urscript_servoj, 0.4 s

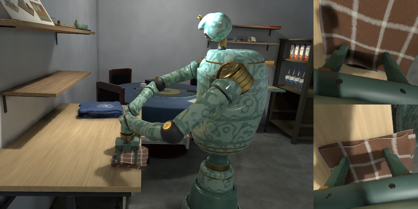R joints 69 21 -98 78 92 -81 -4, 468 -96 818, 0 2 -100, -100 1 0, 70. L joints 52 14 -68 73 80 -104 -4, 473 75 816, 0 0 -100, -100 0 0, 70. Torso joints 389. Base. Camera 382 1134 1397, -4 -96 -26, -100 2 5
servoj([1.2093, 0.3599, -1.7021, 1.3604, 1.6126, -1.4187, -0.0646]) # right
rq_move(92) # right
servoj([0.9001, 0.2414, -1.1871, 1.2827, 1.4003, -1.8097, -0.0774]) # left
rq_move(92) # left
set_torso([0.389])
set_base([0.000, 0.000, 0.0000])

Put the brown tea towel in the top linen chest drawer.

servoj([1.2056, 0.3685, -1.7073, 1.3853, 1.6003, -1.4166, -0.0454]) # right
servoj([0.8929, 0.2496, -1.1909, 1.3061, 1.3996, -1.8149, -0.0610]) # left
